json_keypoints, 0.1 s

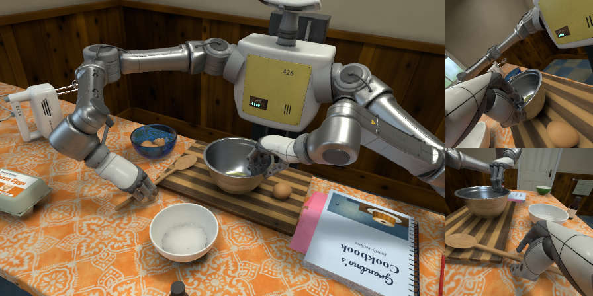R 588 -192 28, -49 12 -87, 24 97 0, 16, tips 15 28 134, 17 73 135, 7 47 81, -11 43 72. L 468 87 110, -7 -27 -96, 25 93 -28, 1, tips 17 -39 134, 25 -56 136, 7 -57 135, -11 -61 131. Camera 1087 225 579, -77 -32 -55, -42 91 6
{"right": {"points": [646.3, -205.5, 131.7, 583.8, -209.2, 27.7, 592.4, -173.9, 27.7], "thumb": [14.8, 27.7, 134.1], "index": [16.6, 73.3, 135.4], "middle": [6.7, 47.1, 80.6], "ring": [-10.9, 43.4, 71.6]}, "left": {"points": [477.2, 118.6, 225.0, 470.9, 96.2, 106.8, 465.7, 76.8, 112.6], "thumb": [16.7, -39.2, 133.9], "index": [25.4, -56.0, 136.0], "middle": [6.6, -56.6, 135.3], "ring": [-11.0, -61.2, 130.8]}}

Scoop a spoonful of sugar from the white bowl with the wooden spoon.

{"right": {"points": [646.1, -206.4, 128.9, 583.9, -209.2, 24.8, 592.0, -175.5, 24.8], "thumb": [14.8, 29.7, 134.1], "index": [15.6, 71.3, 135.4], "middle": [6.3, 46.7, 80.9], "ring": [-10.9, 42.6, 71.5]}, "left": {"points": [477.1, 118.3, 224.9, 470.7, 95.8, 106.8, 465.8, 77.2, 112.3], "thumb": [16.7, -46.3, 131.9], "index": [23.6, -51.5, 134.0], "middle": [6.5, -54.5, 134.5], "ring": [-11.0, -61.1, 130.7]}}
